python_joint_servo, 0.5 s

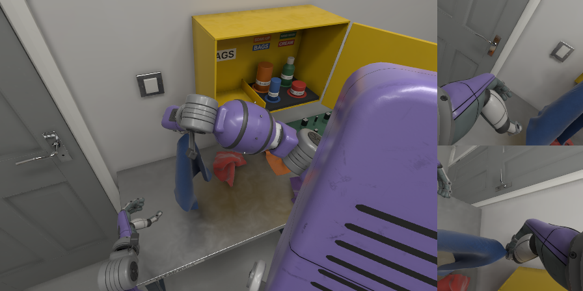R joints 117 14 -64 92 44 -94 7, 605 1 371, 43 -43 -79, 71 71 0, 0, tips 12 45 124, 22 48 125, 3 51 126, -12 47 122. L joints 24 12 6 130 28 -59 64, 515 162 171, 52 -74 -42, -82 -57 0, 60, tips 15 -9 124, 21 -84 125, 4 -84 125, -13 -85 121. Torso joints 428. Base. Camera 89 118 824, 65 -28 -70, -38 -92 2
right.servo_j([2.039, 0.248, -1.118, 1.607, 0.764, -1.638, 0.121])
right.gripper.move(0.000)
right.move_thumb(0.012, 0.045, 0.124)
right.move_index(0.022, 0.048, 0.125)
right.move_middle(0.003, 0.051, 0.126)
right.move_ring(-0.012, 0.047, 0.122)
left.servo_j([0.411, 0.214, 0.108, 2.274, 0.493, -1.024, 1.119])
left.gripper.move(0.060)
left.move_thumb(0.015, -0.009, 0.124)
left.move_index(0.021, -0.084, 0.125)
left.move_middle(0.004, -0.084, 0.125)
left.move_ring(-0.013, -0.085, 0.121)
torso.move(0.428)
base.move(0.000, 0.000, 0.000)

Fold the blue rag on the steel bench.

right.servo_j([1.996, 0.345, -1.061, 1.704, 0.866, -1.538, -0.040])
right.move_thumb(0.021, 0.082, 0.101)
right.move_index(0.018, 0.025, 0.112)
right.move_middle(0.005, 0.037, 0.119)
left.servo_j([0.431, 0.301, 0.118, 2.216, 0.676, -0.987, 1.051])
left.move_middle(0.004, -0.085, 0.125)
